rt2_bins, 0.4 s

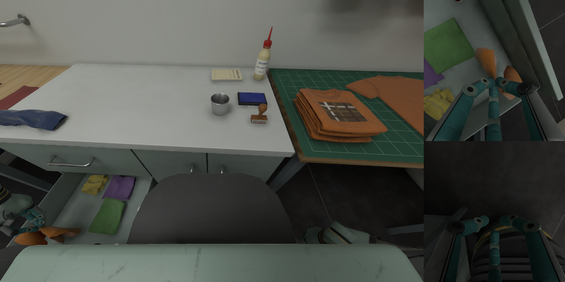R 132 -418 -20, 0 0 -100, -87 50 0, 24, tips 0 -20 147, 18 10 146, -17 10 147. L 177 637 167, -29 -10 -95, -95 7 29, 0, tips 0 10 147, 5 -3 148, -5 -5 148. Base. Head 0 52. Camera 96 0 761, 62 0 -79, 0 -100 0

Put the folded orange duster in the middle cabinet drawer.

0 128 128 128 128 128 128 212 128 128 128 128 128 128 128 128 128 156 126 130 128 128 128 224 128 128 128 128 128 128 128 128 128 128 128 128 128 128
